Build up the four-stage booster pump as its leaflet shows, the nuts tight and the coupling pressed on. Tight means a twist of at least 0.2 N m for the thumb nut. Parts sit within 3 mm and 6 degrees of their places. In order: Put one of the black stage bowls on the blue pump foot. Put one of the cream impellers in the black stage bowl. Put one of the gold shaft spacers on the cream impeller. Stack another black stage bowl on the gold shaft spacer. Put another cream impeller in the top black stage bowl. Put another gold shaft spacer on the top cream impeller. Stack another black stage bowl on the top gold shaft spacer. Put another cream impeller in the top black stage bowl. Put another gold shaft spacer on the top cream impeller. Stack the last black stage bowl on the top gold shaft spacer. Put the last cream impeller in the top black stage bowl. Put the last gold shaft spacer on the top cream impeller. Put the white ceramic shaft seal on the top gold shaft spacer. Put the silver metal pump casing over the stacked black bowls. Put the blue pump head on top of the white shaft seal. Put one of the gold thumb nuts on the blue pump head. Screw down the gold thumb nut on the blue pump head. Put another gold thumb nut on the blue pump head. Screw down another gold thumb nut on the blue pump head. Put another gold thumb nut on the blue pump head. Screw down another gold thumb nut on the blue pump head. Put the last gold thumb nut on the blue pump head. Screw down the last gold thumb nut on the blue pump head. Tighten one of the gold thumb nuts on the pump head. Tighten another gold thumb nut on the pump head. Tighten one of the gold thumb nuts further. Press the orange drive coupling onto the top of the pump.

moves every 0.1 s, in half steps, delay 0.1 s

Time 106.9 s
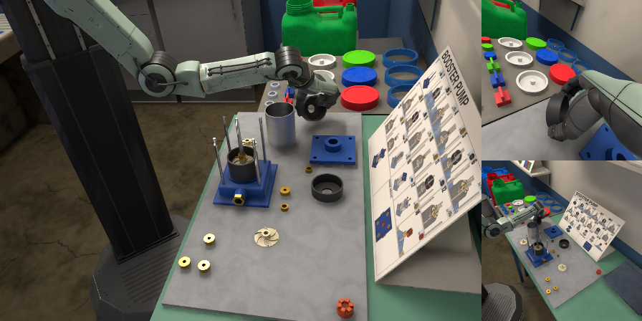C537 R540669528491597522591500540074t519510649i531603650m508603650r487551567e434613499

R497502509467500487500
R497504509466498485500
R496506507466498485500
R498506507466500485500
R496508507466500485500
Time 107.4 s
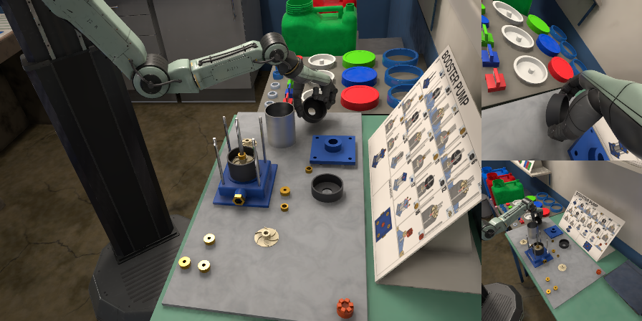C537 R540669529504599490591500541074t519510649i531603650m508603650r487551567e427616506

R496510507466500485500
R496510507466500483500
R496512507466500485500
R496514507466500485500
R496516507466500485500
